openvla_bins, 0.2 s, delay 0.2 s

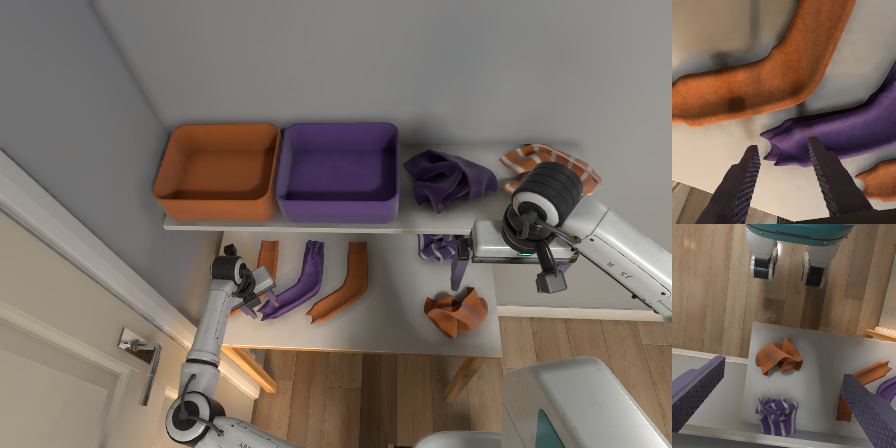R 269 98 755, 8 51 86, -99 -1 10, 128. L -191 221 1202, 16 47 87, 86 -49 11, 54. Base. Camera 1923, -8 -51 -86

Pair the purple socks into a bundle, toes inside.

128 128 128 128 128 128 255 129 132 135 128 128 128 107 128 128 128
